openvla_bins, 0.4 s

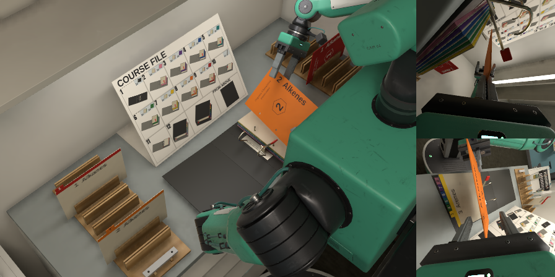R 217 -190 1468, -36 90 24, -63 -5 -77, 64. L 258 -20 1430, -29 -91 30, -61 -7 -79, 2. Base. Camera 2086, 0 -61 -79

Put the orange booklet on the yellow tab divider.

123 136 113 161 136 99 255 136 138 142 87 81 147 0 128 128 128
